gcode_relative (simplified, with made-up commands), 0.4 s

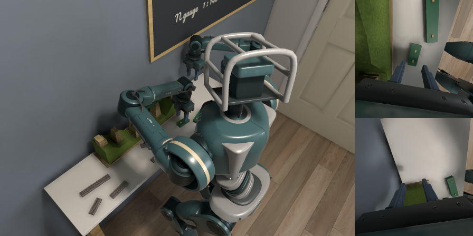R 463 -336 121, 0 1 -100, -100 0 0, 42. L 339 -113 64, 0 1 -100, -99 10 0, 42. Base. Camera -199 566 1034, 42 -51 -75, -74 -67 3

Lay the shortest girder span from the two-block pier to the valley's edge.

T1 G91 G1 X-0.2 Y-2.2 Z-15.3
T2 G91 G1 X0.3 Y-10.8 Z-6.2
